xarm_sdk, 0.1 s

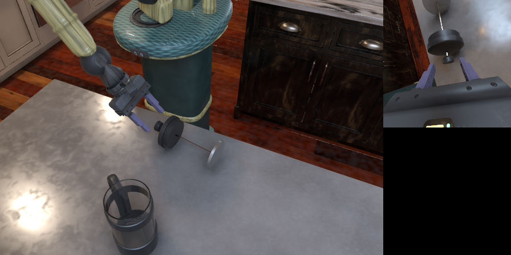R 349 158 994, -16 56 -81, 96 -12 -27, 60. Camera 922 560 1658, -63 -31 -71, -43 90 -1
arm.set_servo_cartesian([348.6, 158.1, 993.5, -161.9, -31.3, 73.4])
arm.set_gripper_position(462)

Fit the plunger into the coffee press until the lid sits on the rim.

arm.set_servo_cartesian([347.2, 166.2, 977.3, -161.9, -31.2, 73.4])
arm.set_gripper_position(383)
